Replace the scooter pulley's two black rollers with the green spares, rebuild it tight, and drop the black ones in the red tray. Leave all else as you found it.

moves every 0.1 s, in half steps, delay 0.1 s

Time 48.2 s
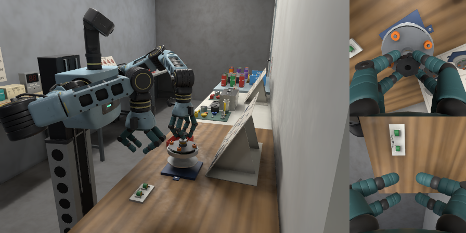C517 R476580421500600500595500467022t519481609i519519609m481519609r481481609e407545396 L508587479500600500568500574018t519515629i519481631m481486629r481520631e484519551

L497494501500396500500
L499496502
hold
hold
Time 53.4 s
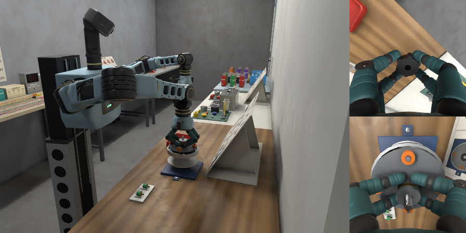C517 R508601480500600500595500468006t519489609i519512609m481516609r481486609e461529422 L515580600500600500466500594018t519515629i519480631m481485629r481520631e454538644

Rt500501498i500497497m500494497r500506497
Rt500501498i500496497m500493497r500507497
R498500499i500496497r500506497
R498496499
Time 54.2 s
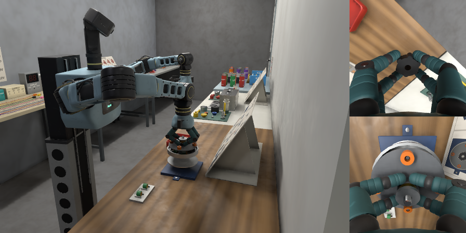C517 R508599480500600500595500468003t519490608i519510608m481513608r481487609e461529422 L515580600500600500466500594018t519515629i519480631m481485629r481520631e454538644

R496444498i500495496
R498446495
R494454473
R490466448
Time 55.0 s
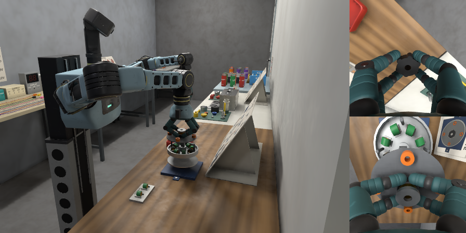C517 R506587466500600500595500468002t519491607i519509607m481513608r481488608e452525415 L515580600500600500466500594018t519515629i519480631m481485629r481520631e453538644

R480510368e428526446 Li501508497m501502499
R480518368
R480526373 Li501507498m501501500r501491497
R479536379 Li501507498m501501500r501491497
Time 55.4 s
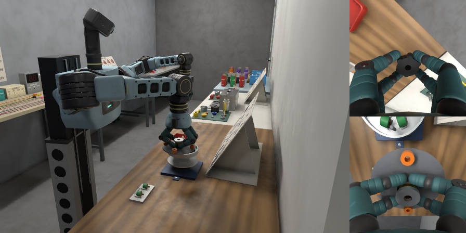C517 R503588445500600501595500468002t519491607i519509607m481513608r481488608e439530405 L515580600500600500466500594018t519515629i519481630m481486629r481520631e453538644

R482544393 Li501507498m501501500r501491497
R483546409 Li501508498
R487548426 Lm501502499r501492497
R488550438 Lm501502499r501492497
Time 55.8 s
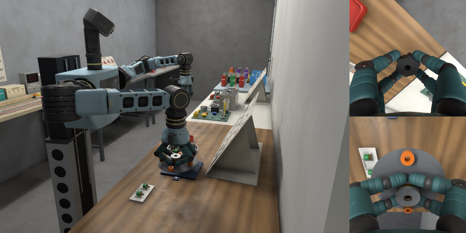C517 R501595428500600501595500468002t519491607i519509607m481513608r481488608e430536400 L515580600500600500466500594019t519515629i519480631m481485629r481520631e453538644

R491550450 Li501508497m501502499
R493548457 Lm501501500r501492498
R493548466 Li501508498m501501500r501492498
R493548471 Li501508498m501501500r501492498
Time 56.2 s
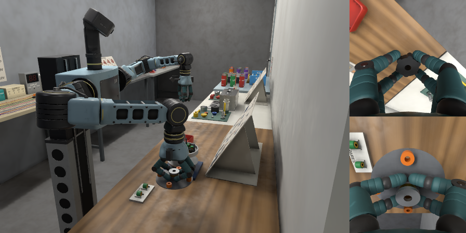C517 R500604419500600500595500468002t519491607i519509607m481513608r481488608e427539398 L515580600500600500466500594018t519515629i519480631m481485629r481520631e454538644

R493548475e496506498 Li501508498r501491498
R496548481 Li501508497m501502499r501492497
R497546483 Li501508497m501502499r501492497
R497546488 Li501508497m501502499r501492497
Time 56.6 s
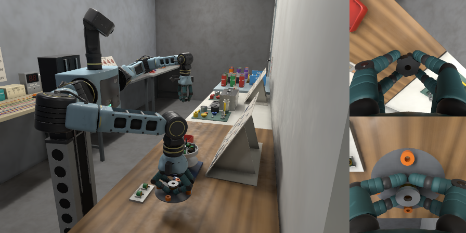C517 R499612415500600500595500468002t519491607i519509607m481513608r481488608e426541398 L515580600500600500466500594018t519515629i519480631m481486629r481520631e454538644

R496546489 Li501508498m501501500r501492498
R497548492 Li501507498m501501500r501491498
R496548494 Li501507498m501501500r501491498
R497548497 Li501508498m501502500r501492498
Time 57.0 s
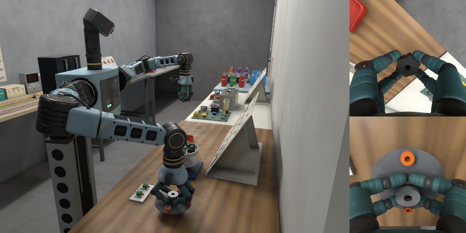C517 R499620413500600500595500468002t519491607i519509607m481513608r481488608e427543398 L515580600500600500466500594018t519515629i519480631m481485629r481520631e454538644

R498542499 Lm501502499r501492497
R498534499 Li501508497m501502499r501492497
R497520501 Li501508497m501502499r501492497
Li501508498m501501500r501492498
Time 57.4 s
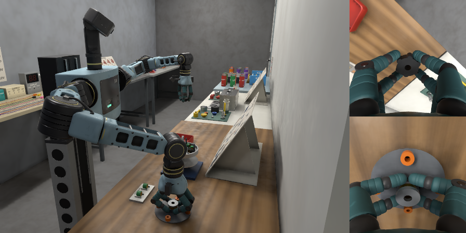C517 R499627413500600500595500468002t519491607i519509607m481513608r481488608e429545398 L515580600500600500466500594018t519515629i519480631m481486629r481520631e454538644

R497502501 Li501507498m501501500r501492498
Li501507498m501501500r501492498
Li501508498m501502500r501492498
Li501508497m501502499r501492497
R498502499t500501499i500497497m500495496r500506496 Li501508497m501502499r501492497
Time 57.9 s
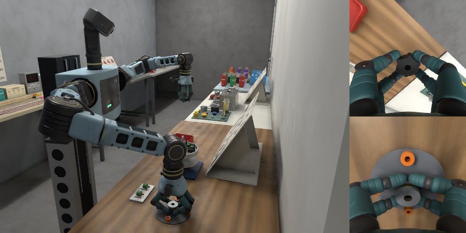C517 R499627413500600500595500468002t519491607i519509607m481513608r481488608e429545398 L515580600500600500466500594018t519515629i519480631m481485630r481520631e454538644

R498500499t500496501i500502500m500500499r500500499 Li501508497m501502499r501492497
Rt500491502i500509502m500505501r500494501 Li501507498m501501500r501492498
Rt500490502i500510502m500507501r500493501 Li501507498m501501500r501491498
R497490501t500492501i500510501m500507501r500493501 Li501507498m501501500r501491498
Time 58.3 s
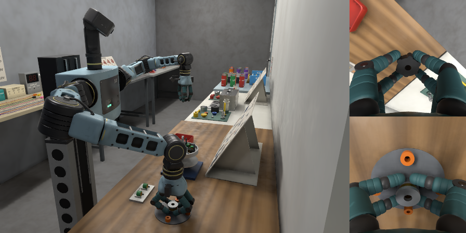C517 R499627413500600500595500468008t519487608i519512608m481515608r481486608e429545398 L515580600500600500466500594018t519515629i519481630m481486629r481520631e454538644

R499474502i500506500m500504500 Li501507498m501502499r501492497
R500442504500504500500i500502500m500501500r500498500 Li501508498m501502499r501492497
R500406509500508500500 Li501508498m501502499r501492497
R506380527500524500500t500501500 Li501508498m501501500r501492498
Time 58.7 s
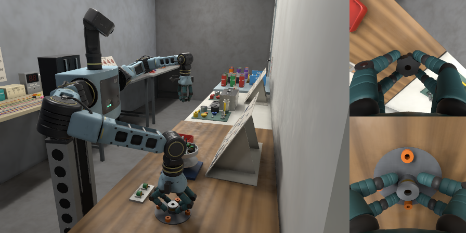C517 R499623413500600500595500468025t519479609i519521609m481520609r481480609e428544398 L515580600500600500466500594018t519515629i519480631m481486629r481520631e454538644

R515370550500550500500 Li501508498m501501500r501492498
R526380584500580500500 Li501508498m501501500r501492498
R536400612501606503500e560448527 Li501508497m501502499r501492497
R542424632502626501500 Li501508497m501502499r501492497
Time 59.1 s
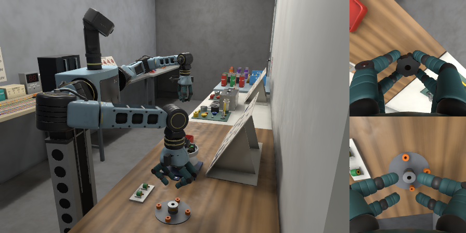C517 R501604420501600500585499447024t519480609i519520609m481520609r481479609e428540398 L515580600500600500466500594018t519515629i519480631m481485629r481520631e454538644

R543448644502638501500 Lt499499499i501508497m501502499r501492497
R544466648502644501500 Li501507498m501501500r501492498
R545482651502644501500e596460569 Li501507498m501501500r501492498
R545492649502644501500e596462580 Lt500499500i501507498m501501500r501492498
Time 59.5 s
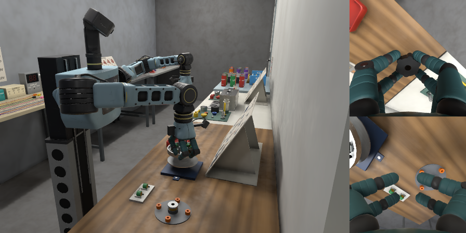C517 R508593442500600499527499404024t519480609i519520609m481520609r481479609e441532405 L515580600500600500466500594018t518515629i519481630m481486629r481520630e454538644

R544502647501640498500e592466589 Li501507498m501502499r501492498
R537516624501618498500 Li501507498m501502499r501492498
R526536590501584498500 Li501507498m501502499r501492498
R512544551503548499500 Li501507498m501502500r501492498
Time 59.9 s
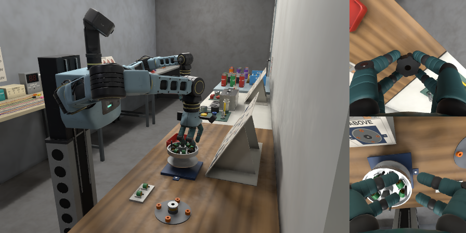C517 R516592465499600499452499412024t519480609i519520609m481520609r481479609e456526419 L515580600500600500466500594018t518515629i519480631m481486629r481520631e454538644

R506534522 Li501507498m501502500r501492498
R501518507501508498500 Li501507498m501502500r501492498
Li501507498m501502499r501492498
Li501507498m501502499r501492498
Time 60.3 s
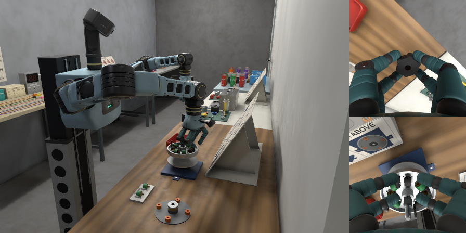C517 R518598471499600500435499424024t519480609i519520609m481520609r481479609e461527423 L515580600500600500466500594018t518515629i519480631m481486630r481520631e454538644

Li501507498m501502499r501491498
Rt500505500i500495500m500495500r500505500 Li501507498m501501499r501491497
R497506497 Li501507498m501502499r501492497
R497510497t500505500i500495500r500505500 Li501507498m501502499r501492497
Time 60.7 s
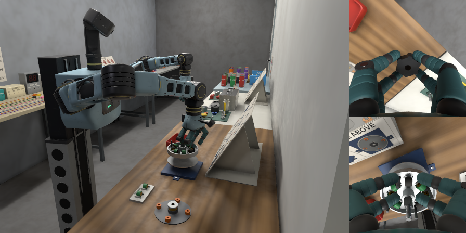C517 R518598472500600499434499425022t519481609i519519609m481519609r481480609e461527423 L515580600500600500466500594018t518515629i519480631m481485629r481520631e454538644

R497516497t500501499i500499499m500499499r500501499 Li501507498m501502500r501492498
R498518499t500503498i500496498m500496498r500504498 Li501507498m501502500r501492498
R498520499t500501499i500498499m500499499r500502499 Li501507498m501502500r501492498
R498522499t500503499i500496498m500496498r500505498 Li501507498m501502499r501492498
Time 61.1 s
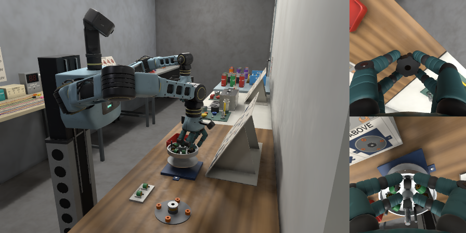C517 R518599471500600499434499425013t519486608i519515608m481515608r481485608e461528423 L515580600500600500466500594018t518515629i519480631m481485629r481520631e454538644

R498520499t500504498i500494496m500494497r500506496 Li501507498m501502499r501492498
R498516499t500499501i500501501m500501501r500499501 Li501507498m501502499r501492498
R498510499t500498502m500502503r500498503 Li501507498m501502499r501492497
Ri500503503m500503503r500497503 Li501507498m501502499r501492497
